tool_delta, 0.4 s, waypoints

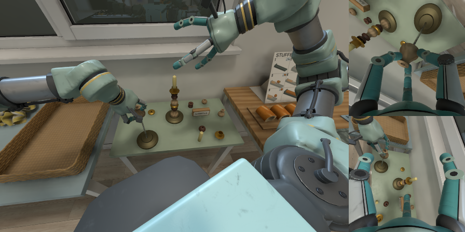R 36 141 397, -76 57 30, 34 -5 94, 142, tips 0 -82 147, 71 41 147, -71 41 147. L -160 353 351, 10 87 48, -28 49 -83, 35, tips 0 33 147, 16 -11 147, -22 -9 148. Base. Head -29 48. Camera 1318, 0 74 67, 100 0 0

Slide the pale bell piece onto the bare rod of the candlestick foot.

R500500500500500500500i500500500m500500500 L507570627500500500485t500500500i492502497m507500498 B500500500 E501500
